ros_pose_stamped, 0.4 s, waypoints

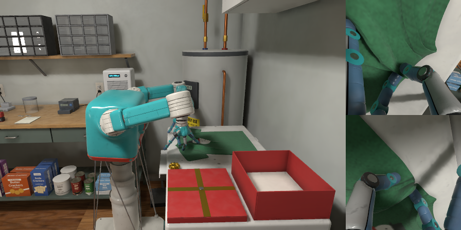R 353 -108 13, 0 0 -100, -37 93 0, 20, tips 0 -15 123, 96 0 109, 0 19 123, -96 0 109. L 353 87 13, 1 -1 -100, -47 -88 0, 1, tips 0 3 123, 81 0 120, 0 -12 123, -81 0 120. Base. Camera 306 -1214 529, 0 96 -29, 100 -1 -2
right_pose: {position: {x: 0.3535, y: -0.1076, z: 0.0134}, orientation: {x: -0.187, y: 0.982, z: 0.000, w: 0.002}}
right_gripper: {position: 0.0203}
right_thumb: {thumb_x: 0.0000, thumb_y: -0.0145, thumb_z: 0.1227}
right_index: {index_x: 0.0962, index_y: 0.0000, index_z: 0.1087}
right_middle: {middle_x: 0.0000, middle_y: 0.0192, middle_z: 0.1227}
right_ring: {ring_x: -0.0959, ring_y: 0.0000, ring_z: 0.1089}
left_pose: {position: {x: 0.3528, y: 0.0871, z: 0.0133}, orientation: {x: 0.970, y: -0.241, z: 0.006, w: 0.002}}
left_gripper: {position: 0.0010}
left_thumb: {thumb_x: 0.0000, thumb_y: 0.0026, thumb_z: 0.1229}
left_index: {index_x: 0.0806, index_y: 0.0000, index_z: 0.1202}
left_middle: {middle_x: 0.0000, middle_y: -0.0117, middle_z: 0.1229}
left_ring: {ring_x: -0.0807, ring_y: 0.0000, ring_z: 0.1202}
base: {forward: 0.0000, left: 0.0000, turn_left: 0.000}

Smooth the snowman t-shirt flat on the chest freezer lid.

right_pose: {position: {x: 0.3523, y: -0.1054, z: 0.0119}, orientation: {x: -0.181, y: 0.983, z: 0.000, w: 0.001}}
right_gripper: {position: 0.0087}
right_thumb: {thumb_x: 0.0000, thumb_y: -0.0080, thumb_z: 0.1227}
right_index: {index_x: 0.0966, index_y: 0.0000, index_z: 0.1085}
right_middle: {middle_x: 0.0000, middle_y: 0.0133, middle_z: 0.1227}
right_ring: {ring_x: -0.0961, ring_y: 0.0000, ring_z: 0.1088}
left_pose: {position: {x: 0.3532, y: 0.0875, z: 0.0104}, orientation: {x: 0.971, y: -0.239, z: 0.003, w: 0.000}}
left_gripper: {position: 0.0000}
left_thumb: {thumb_x: 0.0000, thumb_y: -0.0321, thumb_z: 0.0867}
left_index: {index_x: 0.0845, index_y: 0.0000, index_z: 0.1171}
left_middle: {middle_x: 0.0000, middle_y: 0.0321, middle_z: 0.0714}
left_ring: {ring_x: -0.0852, ring_y: 0.0000, ring_z: 0.1169}
base: {forward: 0.0000, left: -0.0001, turn_left: 0.001}
